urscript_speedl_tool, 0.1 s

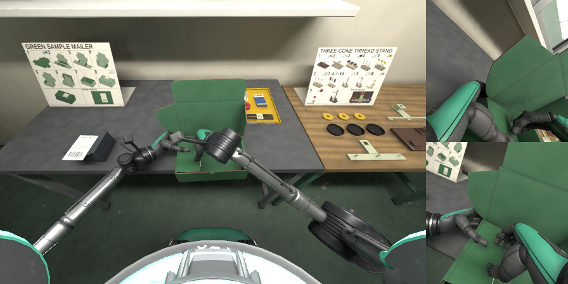R -60 433 282, -34 94 -2, -4 0 100, 44, tips 15 17 124, 21 76 125, 5 76 126, -13 77 121, -27 79 109. L -100 445 348, 100 8 6, 6 -12 -99, 96, tips 16 8 123, 21 -105 124, 4 -106 125, -13 -107 122, -28 -103 103. Base. Head 0 47. Camera 1305, 0 80 60, 100 0 0

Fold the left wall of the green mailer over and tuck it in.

speedl(in_tool([0.000, 0.000, 0.000, 0.00, 0.00, 0.00]), a=5) # right
rq_move(137) # right
set_thumb([0.000, 0.000, 0.000]) # right
set_index([0.000, 0.000, 0.000]) # right
set_middle([0.000, 0.000, 0.000]) # right
set_ring([0.000, 0.000, 0.000]) # right
set_little([0.000, 0.000, 0.000]) # right
speedl(in_tool([0.038, -0.006, -0.043, -0.16, -0.01, 0.27]), a=5) # left
rq_move(0) # left
set_thumb([0.000, 0.000, 0.000]) # left
set_index([0.000, 0.000, 0.000]) # left
set_middle([0.000, 0.000, 0.000]) # left
set_ring([0.000, 0.000, 0.000]) # left
set_little([0.000, 0.000, 0.000]) # left
set_base([0.000, 0.000, 0.00])
set_head([0.00, 0.00])
